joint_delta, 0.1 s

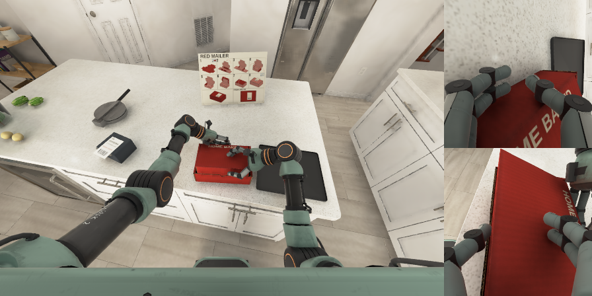R joints 7 -3 103 49 -92 6, 495 -39 110, 19 78 -59, 97 -6 24, 65, tips 0 -41 145, 12 39 146, -12 45 146. L joints 44 -8 39 42 -74 73, 648 -18 50, 11 -73 -67, -28 -67 69, 17, tips 0 18 146, 12 -16 147, -12 -16 146. Torso joints 846. Base. Head 0 52. Camera 129 0 687, 62 0 -79, 0 -100 0

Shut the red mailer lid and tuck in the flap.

R515501481504454560489t500505500i500498500m500495500 L491500513500502505501t500500500i500500500m500499500 B500500500
